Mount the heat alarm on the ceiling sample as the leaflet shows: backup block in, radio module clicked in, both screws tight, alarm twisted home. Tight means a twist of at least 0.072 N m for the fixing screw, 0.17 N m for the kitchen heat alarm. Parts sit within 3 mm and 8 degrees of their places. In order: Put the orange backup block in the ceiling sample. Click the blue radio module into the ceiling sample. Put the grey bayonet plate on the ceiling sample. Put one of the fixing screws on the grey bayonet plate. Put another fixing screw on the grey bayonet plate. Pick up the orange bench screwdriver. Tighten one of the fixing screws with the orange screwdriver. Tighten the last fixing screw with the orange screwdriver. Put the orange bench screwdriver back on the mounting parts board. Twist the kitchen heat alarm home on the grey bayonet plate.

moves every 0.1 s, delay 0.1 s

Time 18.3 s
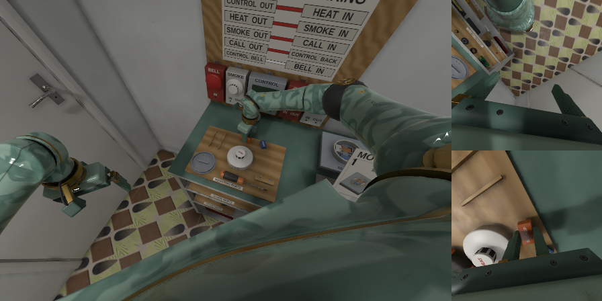C557 R527658371500600500560500580026e573567328 L417619289500600500407500462110e385584227

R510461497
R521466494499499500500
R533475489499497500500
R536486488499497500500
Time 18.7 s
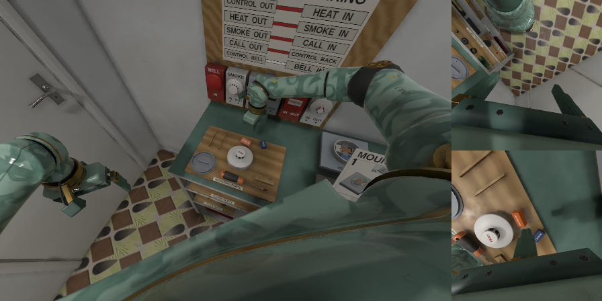C557 R536642368500600501559500581000e587556328 L417619289500600500407500462110e385584227

R522495493
hold
hold
R496506498500499500500
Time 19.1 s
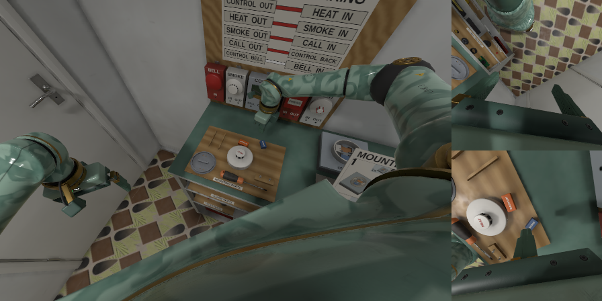C557 R541641367500600500558500582000e592554326 L417619289500600500407500462110e385584227

R493514495500497500500
R488525491500495500500
R484533489500495499500
R486534491500495499500
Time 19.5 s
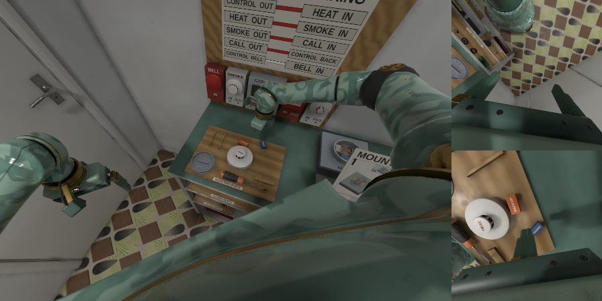C557 R537649364500600500553500584000e589558327 L417619289500600500407500462110e385584227

R490531494500496500500
R495527496
R498521498
R497513501
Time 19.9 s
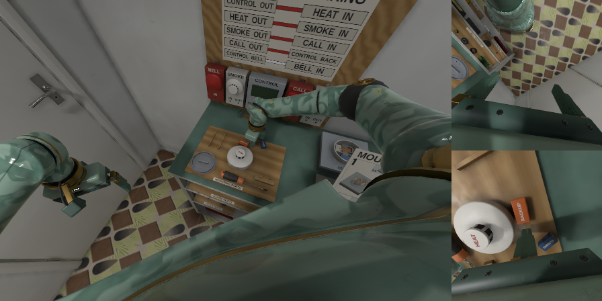C557 R533662362500600499550500587000e582566327 L417619289500600500407500462110e385583227

R495506503
R493502504
R490500505
R488499507
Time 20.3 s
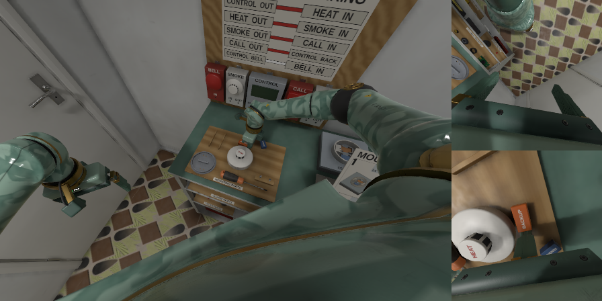C557 R530665364500600499550500587000e577569327 L417619289500600500407500462110e385584227

R488499506
R491498505
R494496503
R498488502
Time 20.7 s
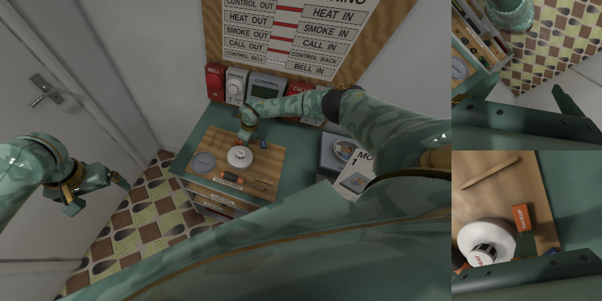C557 R526664366500600500550500587000e573569328 L417619289500600500407500462110e385583227

R499480501501500500540
R494476503500500500540
R488477505500500500540
R487482507500500500513
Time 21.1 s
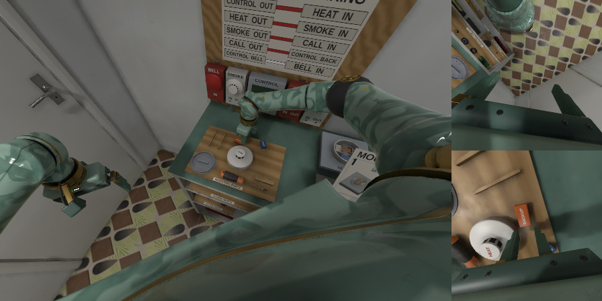C557 R524655368500600500550500587040e574564330 L417619289500600500407500462110e385584227

R489489506
R494495503
hold
hold
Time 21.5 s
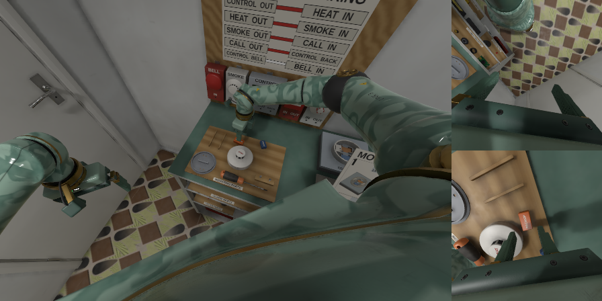C557 R521652369500600500550500587044e571563330 L417619289500600500407500462110e385584227

hold
R499503500500500500492
R498507501500501500500
R496513501
R496517501500501500500
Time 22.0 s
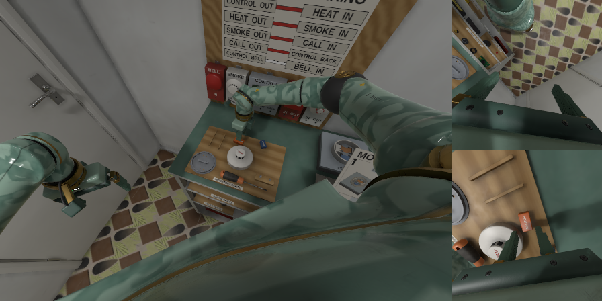C557 R520653370500600500550500586036e570564330 L417619289500600500407500462110e385584227

R497519501500501500500
R498518501
R499514500
R500508500
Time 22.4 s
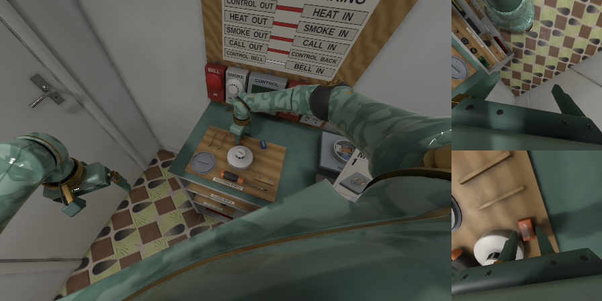C557 R519662370500600499551500586036e564570329 L417619289500600500407500462110e385583227

hold
hold
hold
R500499500500500500464
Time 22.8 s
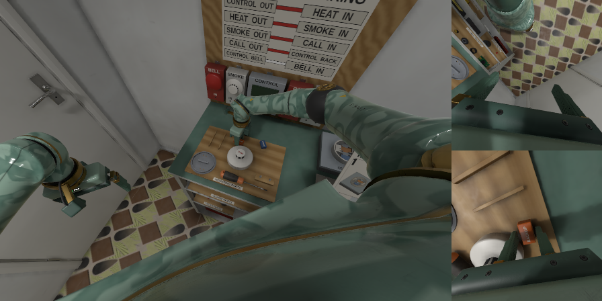C557 R519663370500600500551500586036e564570328 L417619289500600500407500462110e385584227

hold
R500500500
hold
R500496500
R500491500
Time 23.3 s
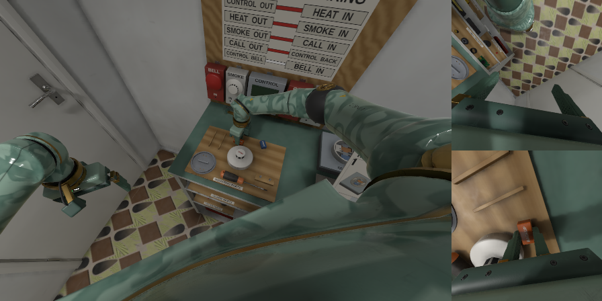C557 R519663370500600500551500586025e564570329 L417619289500600500407500462110e385584227

R501480500
R501469499
R505461498
R513461496
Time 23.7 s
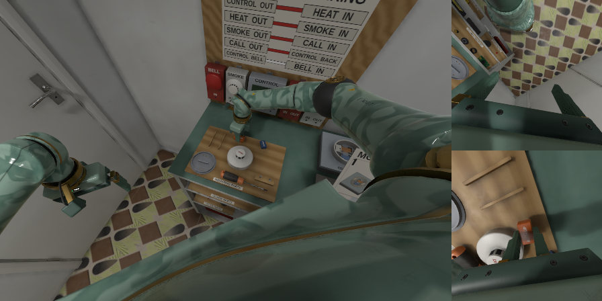C557 R519655370500600500551500586025e568565330 L417619289500600500407500462110e385584227

R525467493500499500500
R539477489499498500500
R551487486499498500500
R560495484499498500500
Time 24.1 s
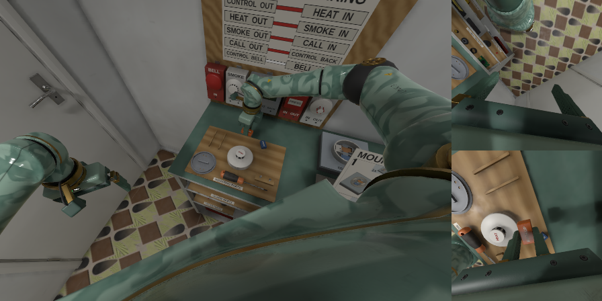C557 R532641367500600500550500587025e588554328 L417619289500600500407500462110e385584227

R564499482499497500500
R565501482499497500500
R564500482500497500500
R564500483500497500500
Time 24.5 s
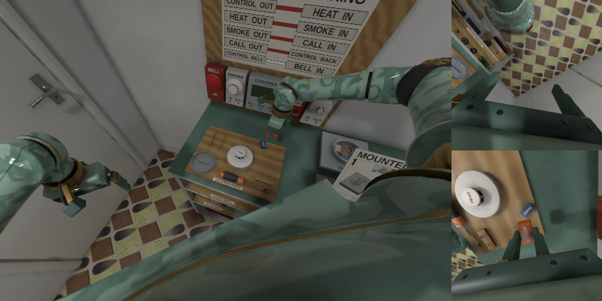C557 R559641359500600500546500589025e609550316 L417619289500600500407500462110e385584227

R564500483499497500500
R564500482499497500500
R564499484500497500500
R564499488500497499500
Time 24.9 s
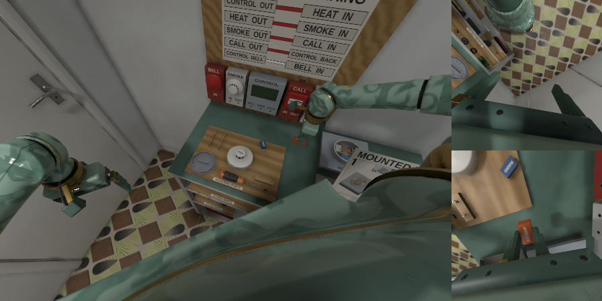C557 R587641352499600500542500591025e622544301 L417619289500600500407500462110e385584227

R564499494500498499500
R564500500500498500500
R563500506500497500500
R561501510500497500500
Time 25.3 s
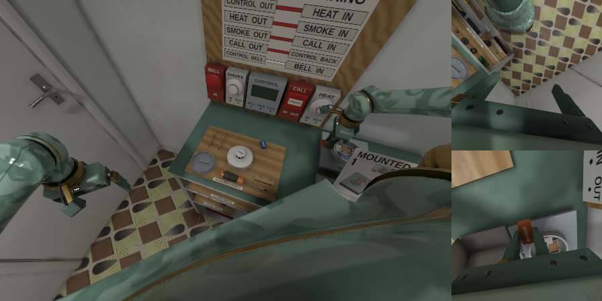C557 R614641350500600500538500592025e627541294 L417619289500600500407500462110e385584227

R554503510500498500500
R542507509501498499500
R527511506501498499500
R513513503
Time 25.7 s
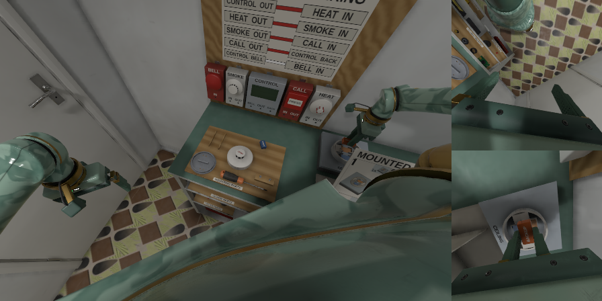C557 R634642353499600500536500593025e625544296 L417619289500600500407500462110e385584227

R505513501
R501509500
R500505500
hold
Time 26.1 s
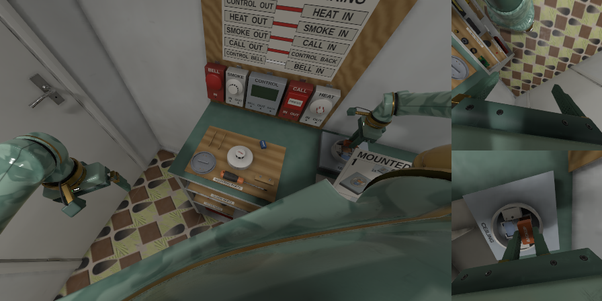C557 R638648354500600500535500594025e623547300 L417619289500600500407500462110e385584227

hold
hold
R500503498497500503500
R500507497495501505500e490509512
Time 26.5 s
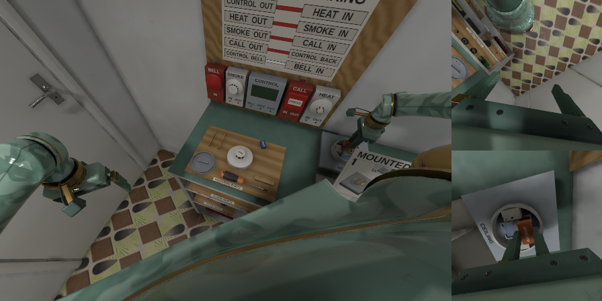C557 R638648354500600500535500594025e622548300 L417619289500600500407500462110e385584227

R499510499
R499509501
R500508499
R500506499
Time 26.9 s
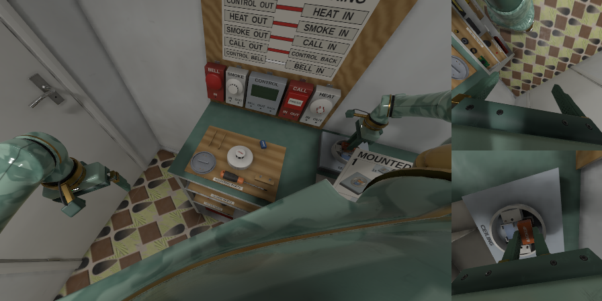C557 R638652354495600496536506593025e619551304 L417619289500600500407500462110e385583227

R501503500
R502501501
R502500501
R502500501
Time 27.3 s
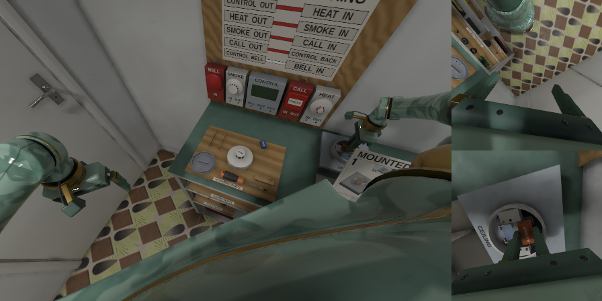C557 R638654354496600496536506593025e618553305 L417619289500600500407500462110e385583227

hold
R501500500
R500501499503500497500
R499501499505500495500
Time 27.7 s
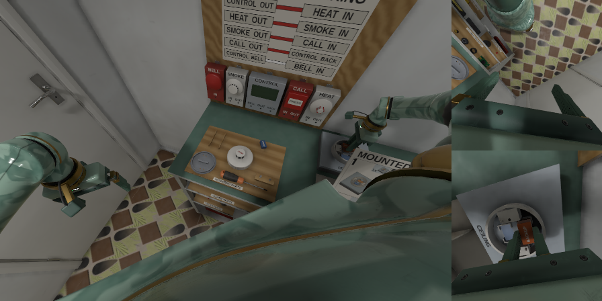C557 R639654354496600496535505593025e619553304 L417619289500600500407500462110e385583227

R498500499
hold
hold
R500502500
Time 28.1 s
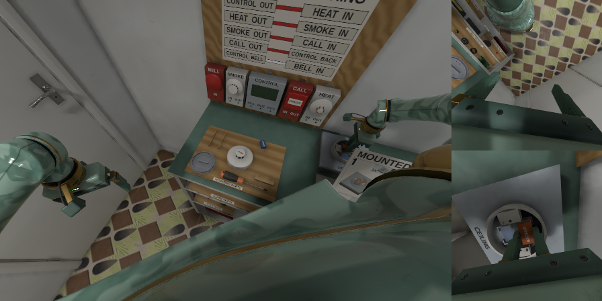C557 R638654354500600500535500594025e620551303 L417619289500600500407500462110e384583227

R500504500500500500510
R500503499500500500507
hold
hold
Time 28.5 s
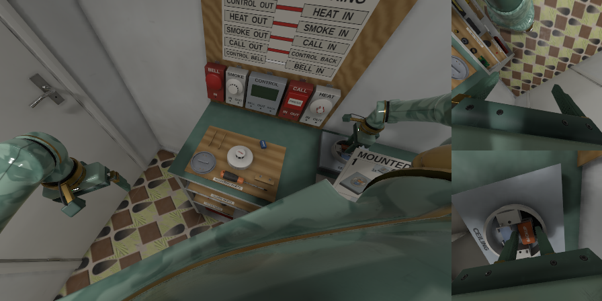C557 R638655354500600500536500593035e619552303 L417619289500600500407500462110e385583227

R500498500
R500493500
R499487500
R497477499500501500500
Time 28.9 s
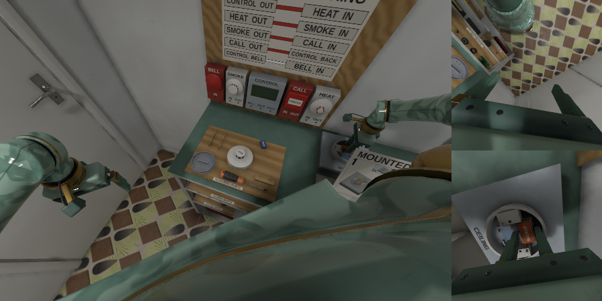C557 R638653354500600500535500594032e621550302 L417619289500600500407500462110e385583227

R494469498500502500510
R484468496500506500500
R472472495500510500500
R458482492500515500500
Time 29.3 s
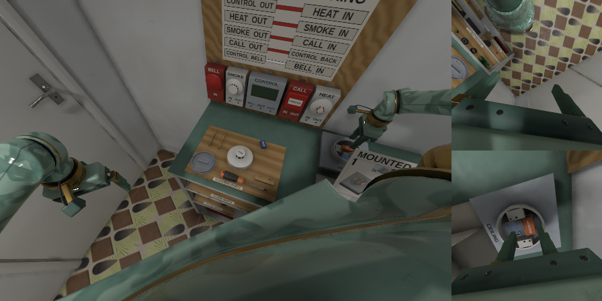C557 R633641353500600501541500591042e626542294 L417619289500600500407500462110e384583227

R446492490500518500500
R438497491499521500500
R436499494499522500500
R436500500500522500500
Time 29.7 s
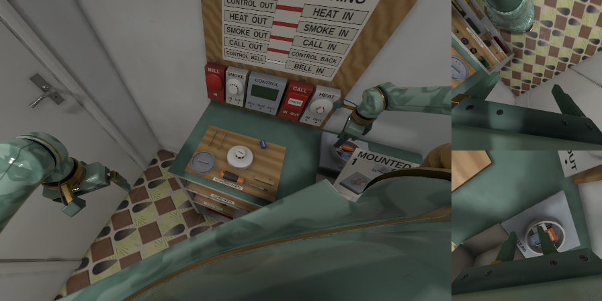C557 R610638349500600500565499576042e627541294 L417619289500600500407500462110e385583227

R437500506500522500500
R437500512500523501500e479510531
R437502516500523501500e473511535
R438505517500522500500e468514536
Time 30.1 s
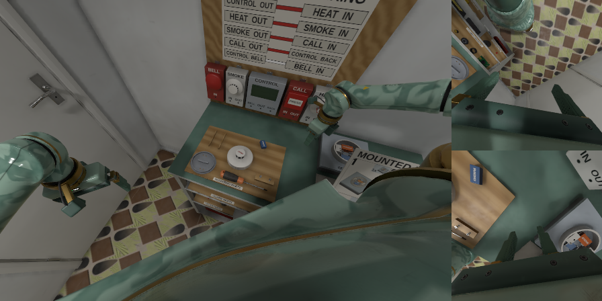C557 R582638353500600501586500550042e618545307 L417619289500600500407500462110e385583227

R440510516500522500500e464516535
R446516515500520500500
R453520513500517500500
R465520509500512500500
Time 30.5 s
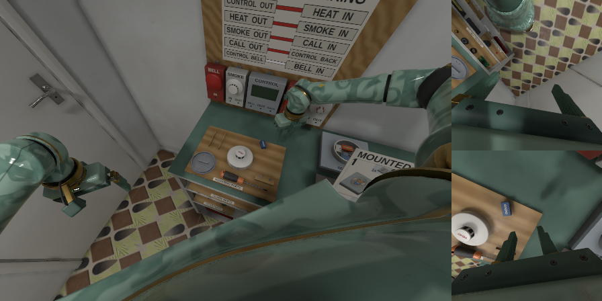C557 R560642360500600500597500525042e606551318 L417619289500600500407500462110e385583227

R476518506501508500500
R487514503501504500500
R495509501
R499504500
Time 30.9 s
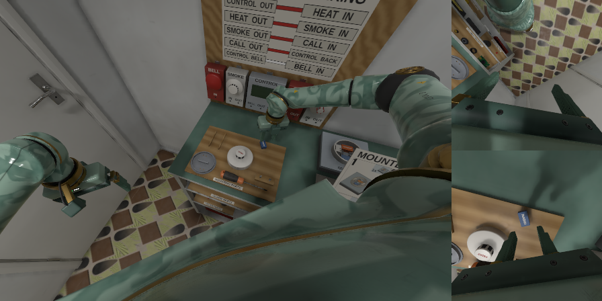C557 R548650363500600500599500512042e595557323 L417619289500600500407500462110e385583227

hold
hold
R500503502
R500507504
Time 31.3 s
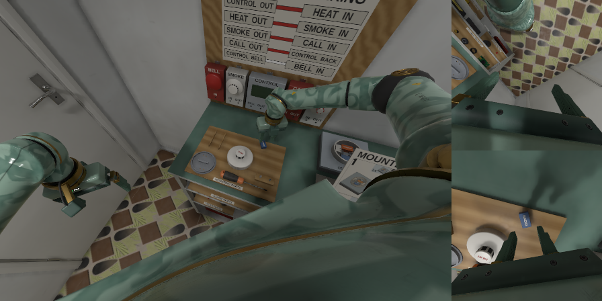C557 R548652363500600500599500512042e594558324 L417619289500600500407500462110e385583227

R499513505
R498518505500499501500
R499520504
R500519503
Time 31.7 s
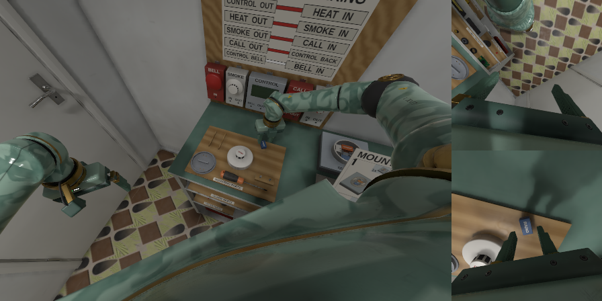C557 R547659365500600500599500513042e590563324 L417619289500600500407500462110e385583227

R500514501
R500508500
R500504500
hold
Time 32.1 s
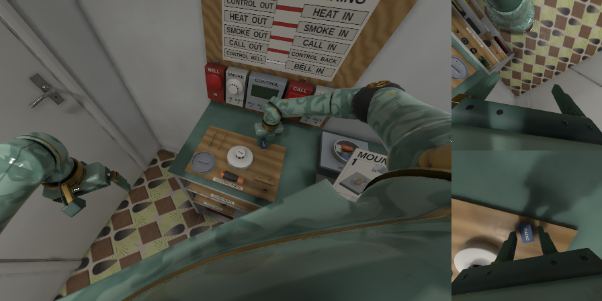C557 R547664366500600500599500513042e588566324 L417619289500600500407500462110e385583227

hold
hold
R500499499501500500460
R500499499501500500460
R500500500500500500473
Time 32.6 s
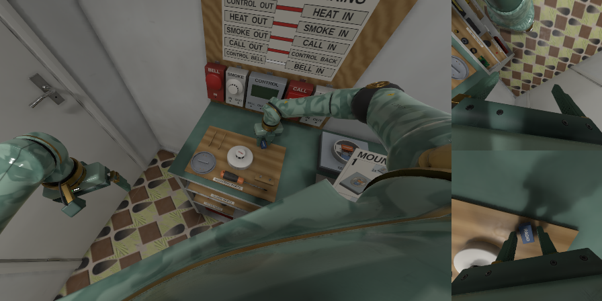C557 R547663366500600501599500513023e588566324 L417619289500600500407500462110e385583227

hold
R500496500
R500491499
R501481499
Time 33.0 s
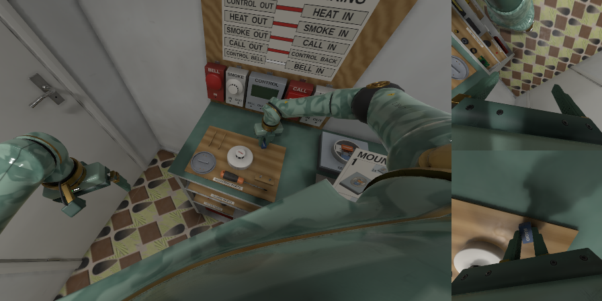C557 R547663366500600500599500512023e589565324 L417619289500600500407500462110e385583227

R501471499
R504464499500498500500
R512462497499496500500
R523467494499492500500
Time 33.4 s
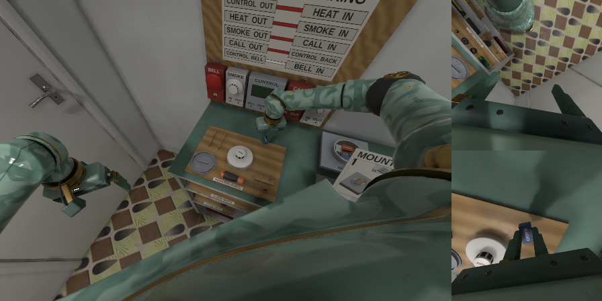C557 R549650365500600501599500515023e597556323 L417619289500600500407500462110e385583227

R536477491499487500500
R548487487499483500500
R557494485499480500500
R562499484500478500500
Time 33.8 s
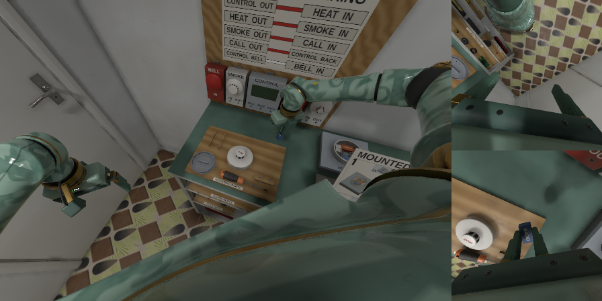C557 R563641362500600500595500531023e607551317 L417619289500600500407500462110e385583227

R562500485500478500500
R562500485500478500500
R562500484500478500500
R562500484500478500500
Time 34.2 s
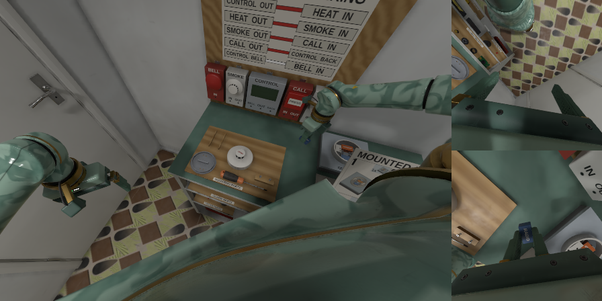C557 R589641355500600501580500561023e620545304 L417619289500600500407500462110e385584227

R563499484500478500500
R561500485499478500500
R558501486500479499500
R549504488500482499500
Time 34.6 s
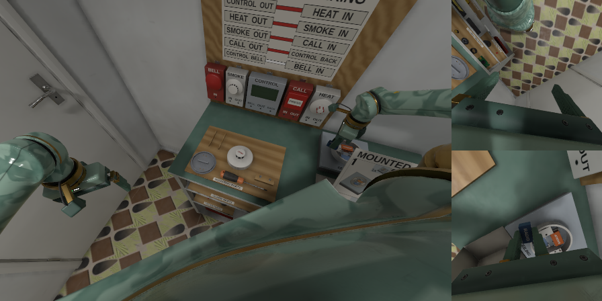C557 R619641347500600500552500585023e628540291 L417619289500600500407500462110e385583227

R538508490500486500500
R524511494500490500500
R513513497
R505512499
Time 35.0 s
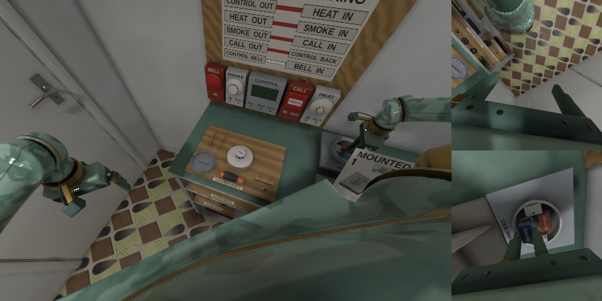C557 R634645344500600500536500593023e628541292 L417619289500600500407500462110e385583227

R501508499
R499504500
R500501500500499500500
hold
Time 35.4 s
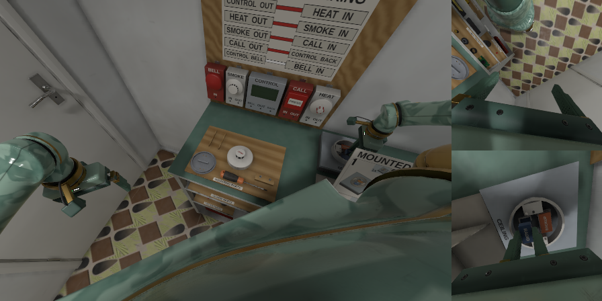C557 R634648344500600500536500593023e627542293 L417619289500600500407500462110e385583227

hold
R498504499498500503500
R497508499496500506500
R498510500497500505500
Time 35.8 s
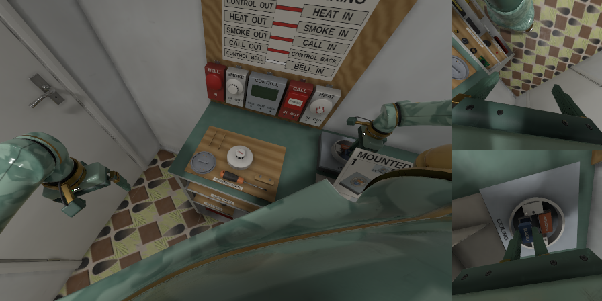C557 R634650343497600498535503594023e626544295 L417619289500600500407500462110e385583227

R500510500
R500509499
R500507499
R501504501
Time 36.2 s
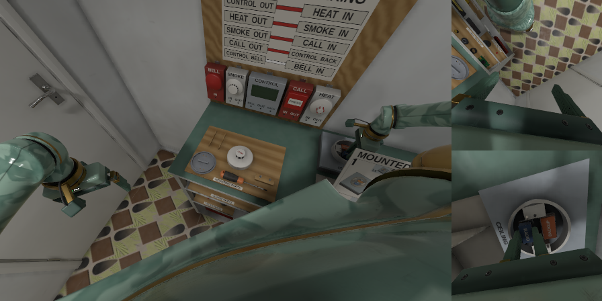C557 R634654343494600496535506594023e624546297 L417619289500600500407500462110e385583227

R502502501
R503502502
R504502502
hold
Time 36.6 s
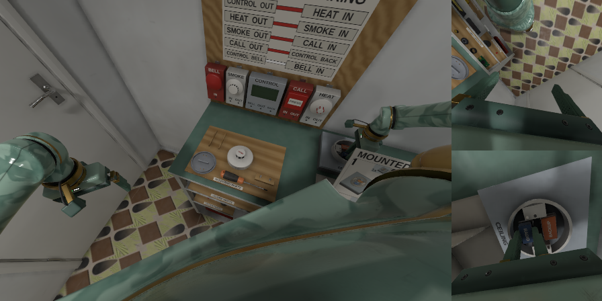C557 R634654344494600496535506594023e624547298 L417619289500600500407500462110e385584227

R502503501501499499500
R501503500503499496500
R499504499505499494500
R499504499504500496500
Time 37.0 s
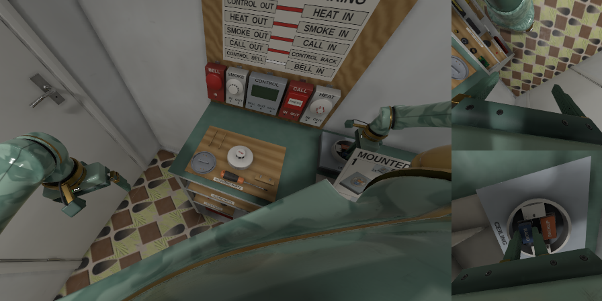C557 R635654344498600498535503594023e625546297 L417619289500600500407500462110e385584227

hold
hold
hold
R500502500
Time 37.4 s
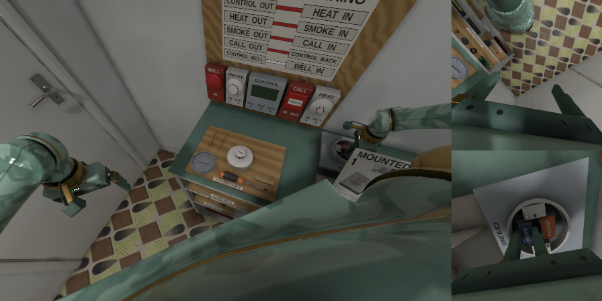C557 R634654344500600500535500594023e626545296 L417619289500600500407500462110e385584227

R500499500
R500494500
R500489500
R499489499
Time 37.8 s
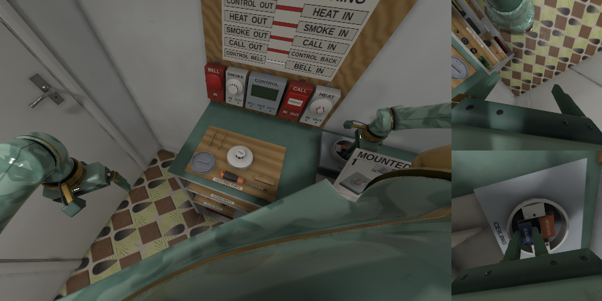C557 R634652344500600500535500594023e626544294 L417619289500600500407500462110e385583227

R500493499
R500497500
hold
hold
